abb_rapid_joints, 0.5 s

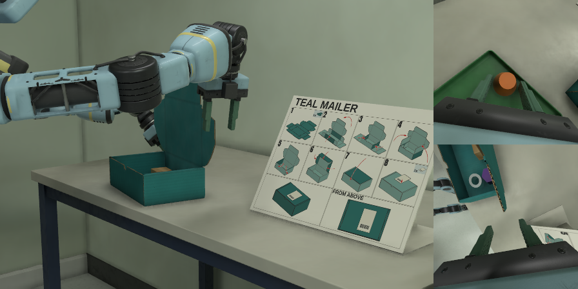R joints 126 27 -76 59 95 -102 -57, 645 -215 982, -3 17 -98, 100 1 -3, 56. L joints 100 38 -69 63 89 -51 -27, 735 255 810, 48 -44 -76, -68 -73 -1, 57. Torso joints 345. Base. Camera -61 -1662 1235, 43 89 -18, 90 -44 -1
T_ROB_R: MoveAbsJ [125.8,27.5,-76.3,59.0,94.7,-101.5,-56.6], vmax, fine, tool0;
T_ROB_R: g_MoveTo 56.0;
T_ROB_L: MoveAbsJ [100.0,37.9,-68.9,62.7,88.6,-51.3,-27.1], vmax, fine, tool0;
T_ROB_L: g_MoveTo 56.8;
Set_torso [344.9];
Set_base [0.0,0.0,0.0];

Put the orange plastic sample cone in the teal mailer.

T_ROB_L: MoveAbsJ [100.0,38.0,-68.9,62.9,88.5,-51.3,-27.0], vmax, fine, tool0;
T_ROB_L: g_MoveTo 38.7;
Set_base [0.0,-0.1,0.0];
